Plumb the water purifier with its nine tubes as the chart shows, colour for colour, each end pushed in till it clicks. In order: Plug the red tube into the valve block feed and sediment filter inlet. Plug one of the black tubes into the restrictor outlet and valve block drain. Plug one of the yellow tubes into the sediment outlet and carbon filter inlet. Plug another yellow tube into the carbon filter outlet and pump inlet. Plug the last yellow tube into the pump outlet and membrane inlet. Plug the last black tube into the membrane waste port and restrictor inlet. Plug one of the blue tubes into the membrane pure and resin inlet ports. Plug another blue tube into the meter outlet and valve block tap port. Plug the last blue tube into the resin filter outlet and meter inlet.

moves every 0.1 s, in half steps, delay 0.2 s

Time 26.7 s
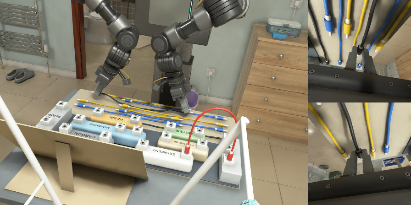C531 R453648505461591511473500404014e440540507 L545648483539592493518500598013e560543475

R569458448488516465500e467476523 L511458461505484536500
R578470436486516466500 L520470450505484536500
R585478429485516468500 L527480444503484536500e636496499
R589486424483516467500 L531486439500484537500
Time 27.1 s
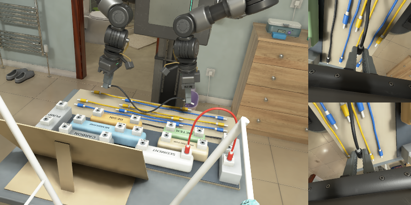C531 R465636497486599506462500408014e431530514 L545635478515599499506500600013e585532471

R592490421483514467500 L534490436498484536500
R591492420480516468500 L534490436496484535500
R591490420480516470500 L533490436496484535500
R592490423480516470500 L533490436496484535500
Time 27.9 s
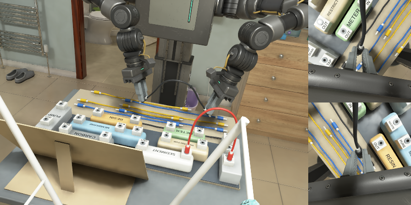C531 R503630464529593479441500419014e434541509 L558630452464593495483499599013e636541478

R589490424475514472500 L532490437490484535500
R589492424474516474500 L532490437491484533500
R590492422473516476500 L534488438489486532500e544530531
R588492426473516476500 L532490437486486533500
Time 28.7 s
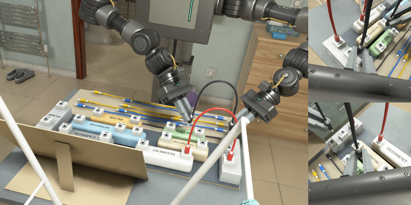C531 R541626431551563442425500434014e454562502 L572626425428563470461499592013e659558492

R512518487 L489516491
hold
R498502504 L497498503498500499500
hold
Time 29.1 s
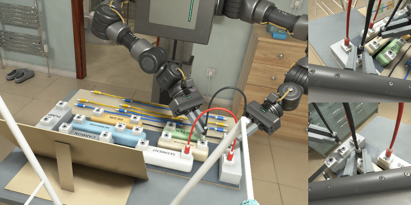C531 R550629423552550431420500440014e462572502 L573630419422550461455499589013e660565493

hold
hold
hold
L497500501
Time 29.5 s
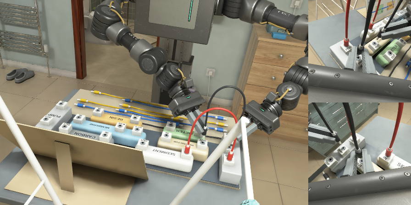C531 R550629423552550431420500440014e462573502 L572629419422550461455500589013e660566493

L496498500
L497500501
hold
hold
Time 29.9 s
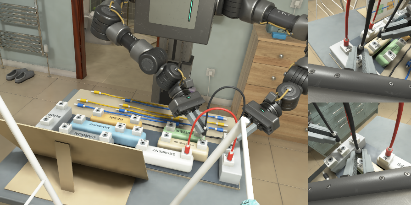C531 R550630423552550431420500440014e462573502 L572629419422550461455500589013e659566493

hold
R502506501 L497506503
R504512500 L496512505
R504516500 L496516505
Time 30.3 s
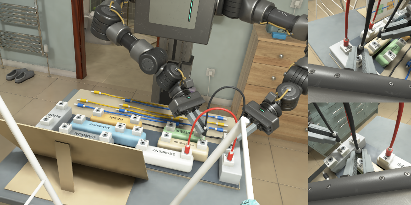C531 R550630423552550431420500440014e462573502 L572630419423550461455500589013e659566493

R503516499 L498516504
R502514501 L499514502
R499510502 L500510500
R499508502 L500508500
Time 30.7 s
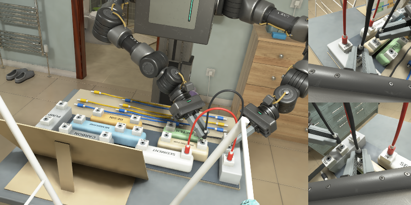C531 R551633423552550431420500440014e464575502 L571633420423550461455500589013e659567492

R498508499 L499506502
R500508500 L497506501
R500508500501500503500 L500506500
hold
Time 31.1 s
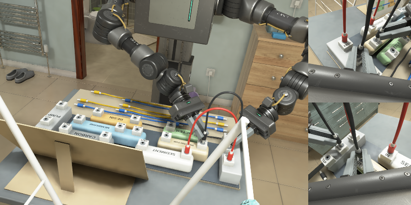C531 R550634423552549431420500440014e464576503 L571635420423550461455500589013e658568492

hold
R501504498
hold
L500504500
R501506498 L500514500
R501510498 L500524500
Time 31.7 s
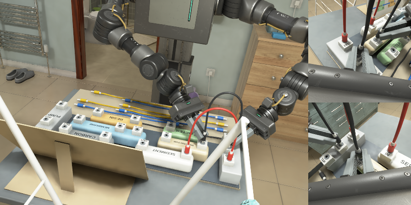C531 R550635423552550431420499440014e464576503 L571635420422549461455500589013e658569492

R501514498 L498530499503500497500
R501518498 L498528499
R503522499504500502500 L498530499504500495500
R503524499 L500534500505502493500
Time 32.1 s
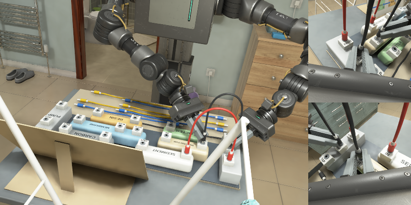C531 R550635423552550430420499440014e465577503 L571637420422549460455500589013e658570492

R503524499
R503528497506498502500
R503532497 L500524500
R503534497 L500522500
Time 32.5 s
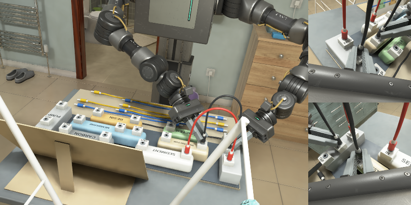C531 R550637423551549430420499441014e465578503 L571638420422549460455501589013e657571491

L500516500505500498500
R501526498 L500510500
L500506500
R501524498 L500504500503502499500
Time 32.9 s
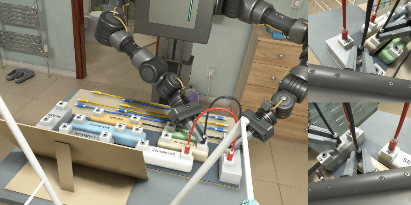C531 R550638423552550430420500440014e466579503 L571638420423549460455501589013e657571491

R501518498 L500502500
R501512498
R501508498504500502500
R500504500502500501500
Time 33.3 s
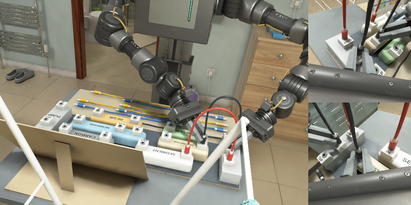C531 R550638423552550430420500440014e465579503 L571638420423550461455500589013e657571491

hold
hold
R500500500500500500500 L500500500500500500500
R500498500500500500510 L500496500500500500510
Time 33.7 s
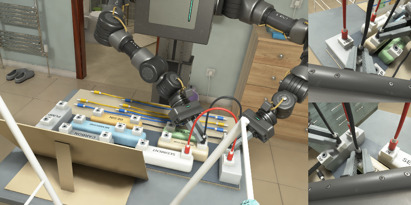C531 R551638423552551431420500440014e465578503 L571638420422550461455500589013e657570492

hold
hold
hold
hold
R500500500
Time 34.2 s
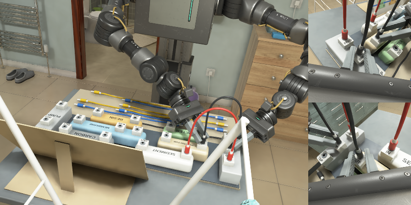C531 R551638423552551431420500440024e465578503 L571638420422550461455500589023e658570492

hold
hold
hold
hold
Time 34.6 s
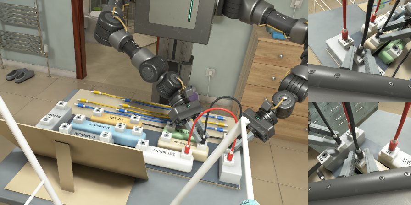C531 R551638423552551431420500440024e465578503 L571638420422550461455500589023e658570492

R490484515507496505497 L513484510503504493500
R476468531513492510495 L529468520509508484500
R459460553519488516500 L533462535512512477500
R449468572524486521500 L526468552512514470500
R439480586527486524500 L519478566514516467500
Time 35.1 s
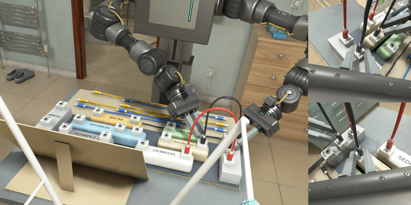C531 R548634427552557436422500437019e461573502 L575634422425557466458499591023e660566493

R435492590527484524500 L511492574514516467500e499452502
R434496594526484526500 L507496574512516466500e495452496
R433498596525484528500 L505496573512516464500
R432498598525484528500 L505498578511516463500
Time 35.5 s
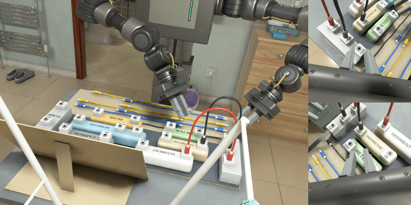C531 R535630445547575454430500429019e450559503 L579630436437575479468500595023e662555495

R430498597525486528500e478442513 L505496578510516465500
R430496597525486529500e484442513 L505496578508516464500
R432496598524484531500e488446513 L508496577508516464500
R432496598522484531500e495448513 L506496576506516464500e456454471
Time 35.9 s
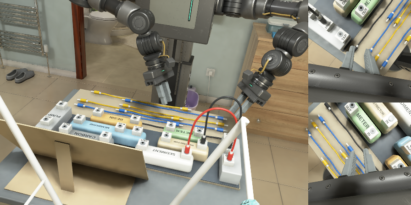C531 R520629466534590472437500422019e443547505 L580629452457590491479500598023e659547493

R430498597522484531500 L506496576504516463500e448454468
R430498597520484530500 L506496576504516463500e436454466
R430498597520486532500 L506496576504516463500
R432500587519486534500 L505498569502516462500
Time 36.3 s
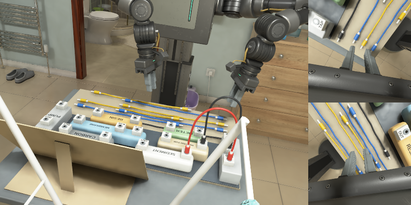C531 R506628486516598489447499415019e441536508 L582628468481598498491501600023e651539488

R437502576519484534500 L505502558502516464500
R444510557517484533500 L501510539500516463500
R450516534517486533500 L498518521500516463500
R460530497515486532500 L491530490499516465500
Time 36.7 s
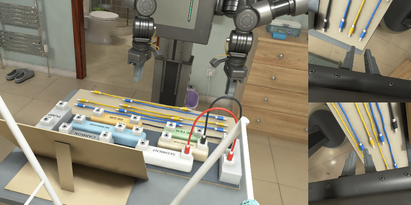C531 R492629503494600502457499410019e443530509 L583628482507600499503500600023e634531480

R470542468514484534500 L486542464497516464500e366508467
R480554453512484535500 L488554450495516465500e356518476
R487560452511486532500 L489560448494514467500e371542482
R494556467508488527500 L492556467493512474500e401554488
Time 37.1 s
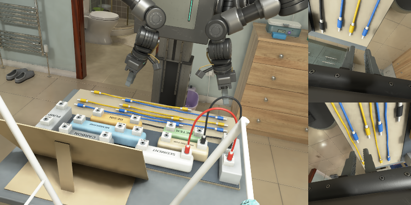C531 R485636501469595511467500406019e456532505 L581635478533594495515500599023e607531471

R498544484505490519500 L496544488495510481500
R500526496500494511500 L501524498
L499508502499502497500
hold
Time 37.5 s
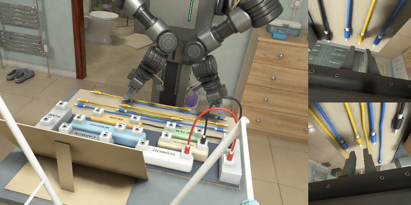C531 R483647495453587513474501403019e474543502 L580646472549587489523500597023e585540469

hold
hold
hold
L502500501
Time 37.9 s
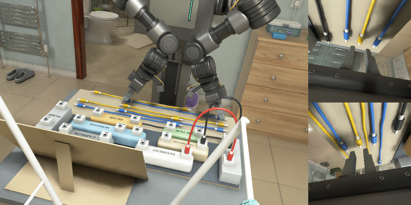C531 R483647495452587512475499403019e476545502 L579647472549586488523500597023e583542469

hold
L502500501
hold
hold
hold
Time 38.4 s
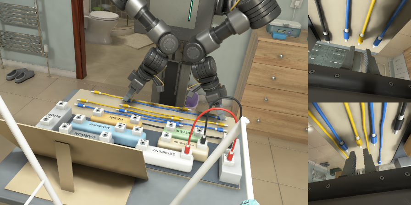C531 R483647495452587512475499403019e476545502 L580647472549586488523500597023e584542469

R499518502501500498500 L503516499
R499534502500500496500 L503534499499500497500
R498538499500498496500 L501538498
R498532499 L499532497
R499524502501500498500 L500526500
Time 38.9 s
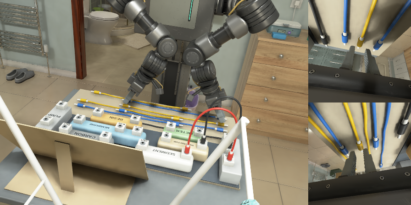C531 R483652495453588512475500403019e475547502 L580651472550586488523500597023e583545468

R502516501 L501518503
R500510500 L499510502
hold
L500500500
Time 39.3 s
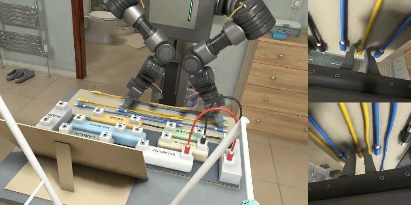C531 R483656495454588512475500403019e475551501 L580656472550586488523500597023e582550468

R500500500500500500481 L500498500500500500476
hold
hold
hold
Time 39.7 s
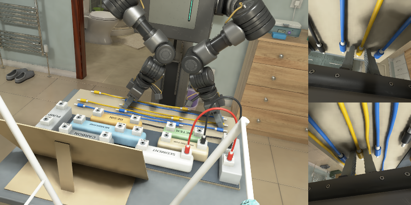C531 R483657495454588512475500403018e475552501 L580656472550586488523500597023e582551468

hold
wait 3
R509476499497504492500 L492476503503496508500
R519450497494508483500 L481452505504492517500
R528428494492512473500 L471428508504488528500
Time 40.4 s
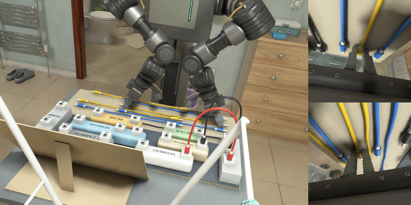C531 R483657495454588512475500403014e475552501 L580656472550586488523500597013e582550468

R533414492489514468500e427422516 L464414509506486533500
R531412487490514466500e422426522 L460414503505484535500
R526418478490514466500 L457420495505484536500e579436523
R515428467488516467500 L450428486505484536500
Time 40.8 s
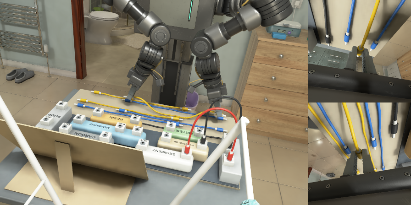C531 R488643494471595509468499405014e463539503 L575642473535594494515501599013e595537469

R506438459486516466500 L443438475503486536500
R495452448483516467500 L436452461501484535500
R486462438483514467500 L431462453500484537500
R475472427482514469500 L425472439498484536500
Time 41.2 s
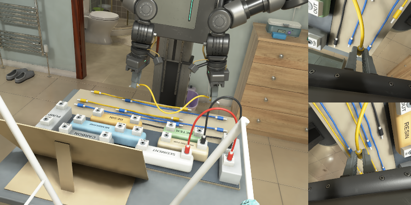C531 R492627488495600502457500410014e445529509 L565627470510600499504501600013e610526473

R470480421482516469500 L422480432498486536500
R467484417482516469500 L419484428496486535500
R465486417480514470500 L419486428494484536500e503528493
R465484417479516472500 L417486428494484536500e499530491
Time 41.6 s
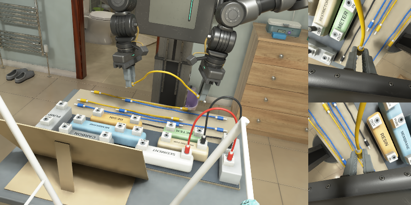C531 R488620473518598489447500415014e428531515 L549620458484599499492500600013e615529474

R467484417477516471500 L419484428492484536500e494536489
R467484416476514473500 L419486428492484536500e490540487
R465484415476516473500 L417486428490484535500e484542487
R465484415476516473500 L417486428490484535500e479544487
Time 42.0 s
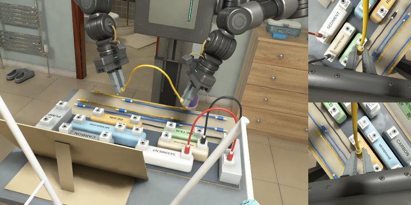C531 R480617455536589472438500421014e416539520 L531617443460591492481500598013e614535472

R466488419474516474500 L418488430488484534500e475546488
R472498426474516474500 L427500436488484536500
R480516438473516476500 L437518448486484535500
R491546453473514476500 L452546463486484535500
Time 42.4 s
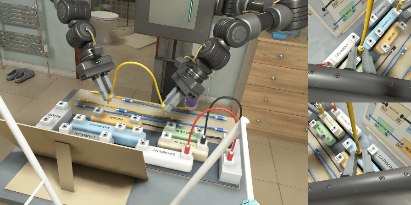C531 R473614437548574453430500429014e409548523 L514614427440578481469500595013e610544469

R500566468472514478500 L469568476485484533500
R505568483477514482500 L482570486487488527500
R507554492482510486500e499566513 L489556495490490520500
R506530500e502534505 L495532502
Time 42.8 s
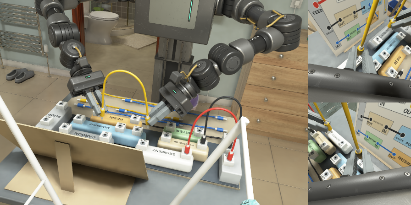C531 R470622426553555435423500437014e406566525 L503622418426559466459500591013e609561468

hold
L501502503
R502500501500500500500
hold
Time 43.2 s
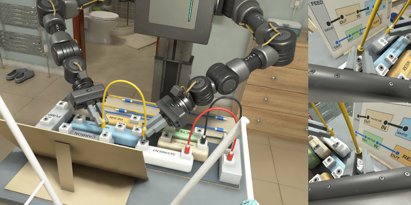C531 R470629425553546429420500440014e406575527 L502629418423550460455501589013e609571469

hold
R502500501
R504500500
hold
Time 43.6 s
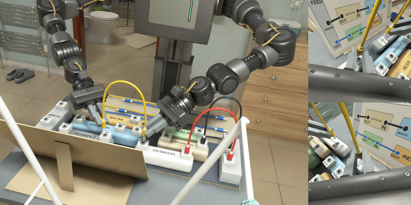C531 R471630425553546429420500440014e406575527 L502630418423550461455501589013e609571469

hold
hold
R501504503 L498506504499500502500
R503510503 L495512507
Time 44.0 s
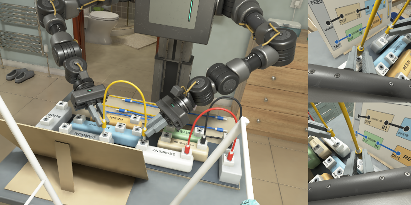C531 R471630425553546429420500440014e406575526 L502630418423550461455501589013e609571469

R504516502499500497500 L495518507501500503500
R504518502 L497518503
R502514501 L499516502
R502510501 L499510502
